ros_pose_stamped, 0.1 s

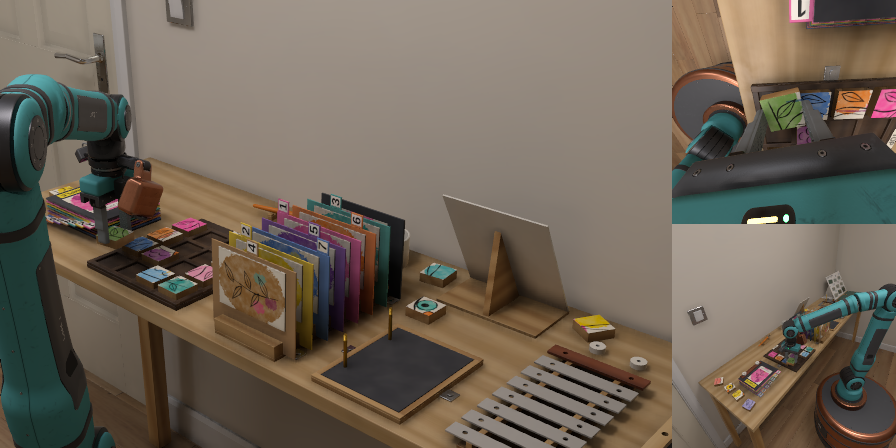R 430 211 65, 0 1 -100, 100 -1 0, 49. Camera -798 -1003 817, 79 47 -40, 51 -86 0
pose: {position: {x: 0.4301, y: 0.2107, z: 0.0654}, orientation: {x: -0.710, y: -0.704, z: -0.003, w: 0.002}}
gripper: {position: 0.0489}

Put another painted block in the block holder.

pose: {position: {x: 0.4131, y: 0.2020, z: 0.0462}, orientation: {x: -0.769, y: -0.639, z: 0.001, w: 0.003}}
gripper: {position: 0.0389}
